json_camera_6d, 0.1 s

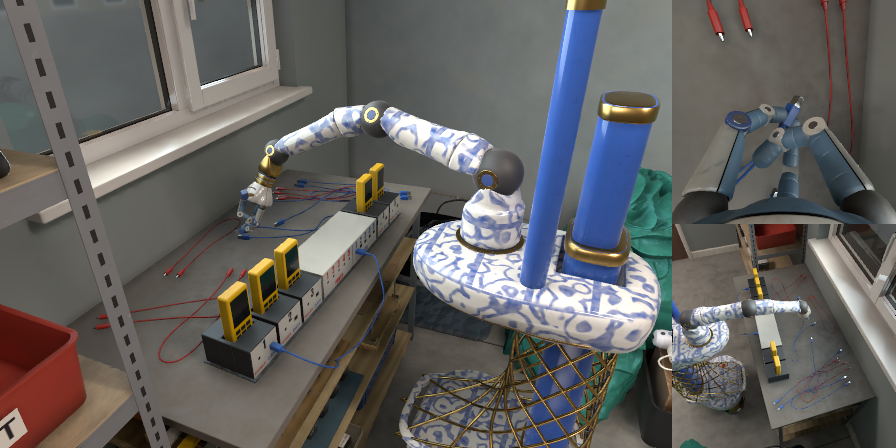R -276 15 1421, -41 89 19, -59 -42 69, 12, tips 0 -4 142, -18 -11 96, -5 16 146. Base. Camera 1501, -4 -88 -47
{"arm": {"position": [-0.276, 0.015, 1.421], "rotation": [-0.697, -0.172, -0.696, -0.588, -0.419, 0.692], "gripper": 0.012, "thumb": [0.000, -0.004, 0.142], "index": [-0.018, -0.011, 0.096], "middle": [-0.005, 0.016, 0.146]}, "base": [0.000, 0.000, 0.000]}

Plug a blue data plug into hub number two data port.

{"arm": {"position": [-0.276, 0.015, 1.421], "rotation": [-0.697, -0.172, -0.696, -0.588, -0.419, 0.692], "gripper": 0.014, "thumb": [0.000, 0.015, 0.128], "index": [-0.018, -0.011, 0.096], "middle": [0.004, -0.008, 0.135]}, "base": [0.000, 0.000, 0.000]}
